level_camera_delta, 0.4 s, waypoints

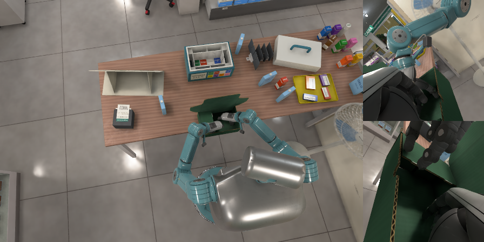R 289 1482 453, -1 100 1, -92 -2 39, 49, tips 15 1 124, 15 86 125, 6 44 72. L 224 1399 381, 22 97 10, -88 24 -41, 21, tips 16 -22 124, 16 -73 126, 6 -44 74. Base. Camera 2278, 0 96 30, 100 0 0

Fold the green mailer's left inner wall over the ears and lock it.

R504520499499500498496t500504501i500502500m500500500 L458468495500500500497t499501501i500502500m500500500 B500500500
